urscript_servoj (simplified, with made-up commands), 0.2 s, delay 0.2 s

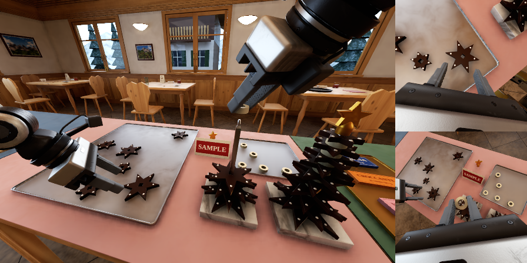R joints 149 33 -103 113 117 -60 41, 380 -12 1067, 50 41 -77, 63 -77 0, 28. L joints 57 104 -46 137 110 -60 -12, 331 280 866, 37 -39 -84, -72 -69 0, 62. Torso joints 228. Base. Camera 130 19 1131, 87 19 -45, 21 -98 0
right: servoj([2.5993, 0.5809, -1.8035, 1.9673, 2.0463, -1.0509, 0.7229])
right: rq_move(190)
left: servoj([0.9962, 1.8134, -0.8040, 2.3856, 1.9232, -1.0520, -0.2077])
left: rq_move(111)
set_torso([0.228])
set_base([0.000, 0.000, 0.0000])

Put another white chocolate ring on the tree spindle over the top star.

right: servoj([2.5999, 0.5869, -1.8237, 2.0003, 2.0283, -1.0238, 0.7400])
right: rq_move(255)
left: servoj([0.9707, 1.7909, -0.8204, 2.3962, 1.8677, -1.0243, -0.1757])
set_base([0.000, 0.000, 0.0001])
